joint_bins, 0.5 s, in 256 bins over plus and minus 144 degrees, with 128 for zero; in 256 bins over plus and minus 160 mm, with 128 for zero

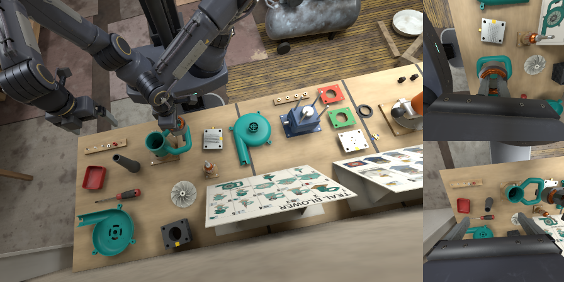R joints 0 7 12 96 -21 83 16, 381 -222 340, 1 0 -100, 0 100 0, 110. L joints -16 36 29 100 -34 68 -37, 370 0 218, 0 0 -100, 99 -15 0, 16. Torso joints 526. Base. Camera 714 135 888, -36 -3 -93, 18 98 -10

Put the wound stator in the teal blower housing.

128 128 128 128 128 128 128 255 128 128 128 128 128 128 128 45 128 129 120 128
